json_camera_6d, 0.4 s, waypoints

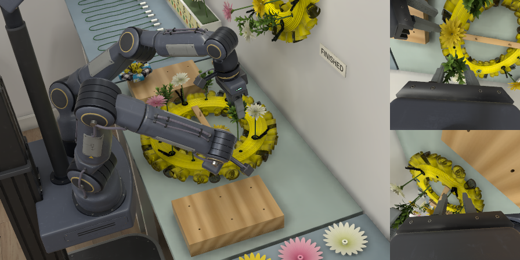R 70 78 1585, 5 18 98, -51 85 -13, 37. L 118 -60 1598, 22 74 64, -39 -53 75, 44. Base. Camera 1136, -10 -79 -61
{"right": {"position": [0.070, 0.078, 1.585], "rotation": [0.858, 0.496, -0.133, -0.511, 0.850, -0.128], "gripper": 0.037}, "left": {"position": [0.118, -0.060, 1.598], "rotation": [-0.894, 0.415, -0.167, -0.388, -0.534, 0.751], "gripper": 0.044}, "base": [0.000, 0.000, 0.000]}

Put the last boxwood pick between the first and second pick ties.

{"right": {"position": [0.070, 0.078, 1.585], "rotation": [0.858, 0.495, -0.133, -0.511, 0.850, -0.128], "gripper": 0.037}, "left": {"position": [0.122, -0.054, 1.597], "rotation": [-0.894, 0.415, -0.168, -0.389, -0.534, 0.751], "gripper": 0.043}, "base": [0.000, 0.000, 0.000]}
